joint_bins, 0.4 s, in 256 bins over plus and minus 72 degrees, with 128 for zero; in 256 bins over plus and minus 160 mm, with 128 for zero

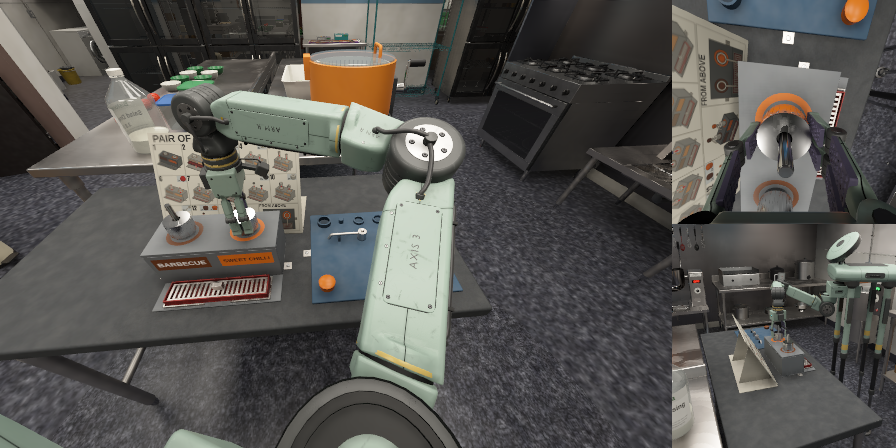R joints 5 113 -83 97 -66 93 155, 566 363 955, 0 0 -100, -88 -47 0, 56. Torso joints 601. Base. Camera 235 25 1335, 69 22 -69, 30 -95 0

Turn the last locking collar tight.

128 128 128 128 128 128 128 147 128 128 128 128
